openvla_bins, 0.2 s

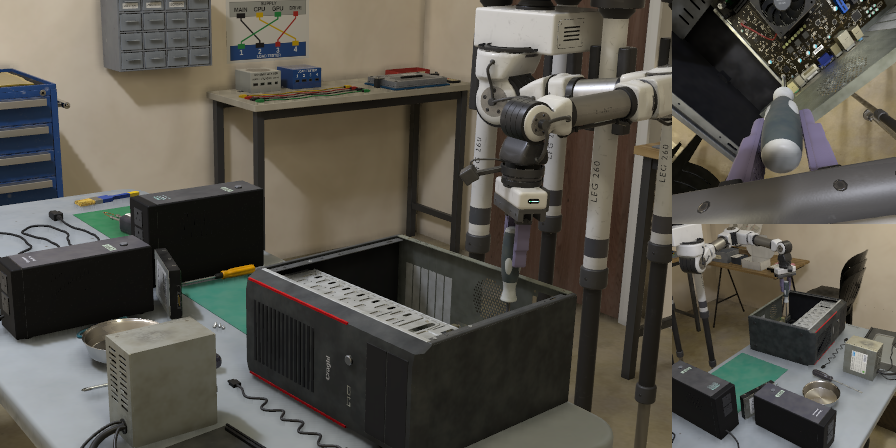R 291 52 1618, -4 96 27, -19 -27 94, 31. Base. Camera 731, 1 -96 -28

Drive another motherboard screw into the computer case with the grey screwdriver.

128 129 126 128 213 153 50 128 128 128
